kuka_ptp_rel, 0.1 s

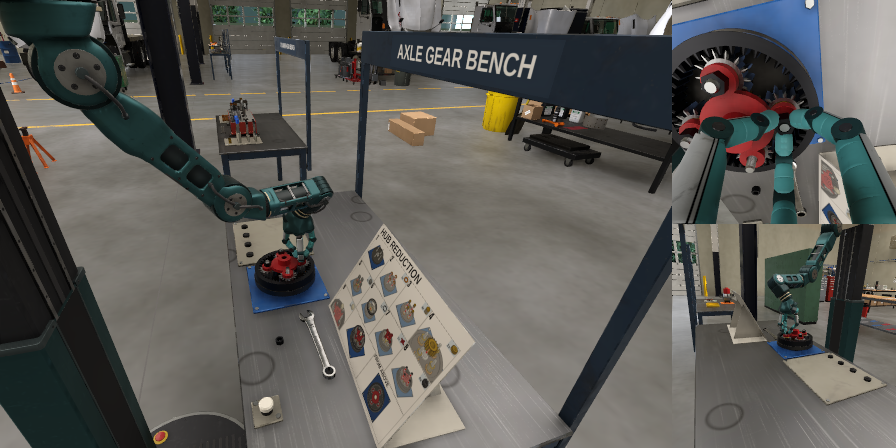R joints -24 31 56 35 -103 66, 458 231 92, 3 0 -100, 77 -63 2, 13, tips 0 -14 151, 13 8 152, -13 7 152. Torso joints 842. Base. Camera 298 -666 708, 26 84 -49, 96 -28 2

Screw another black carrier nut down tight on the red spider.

PTP_REL {A1 0.30, A2 -2.83, A3 4.65, A4 0.80, A5 5.95, A6 10.89}
GRIP(0.6)
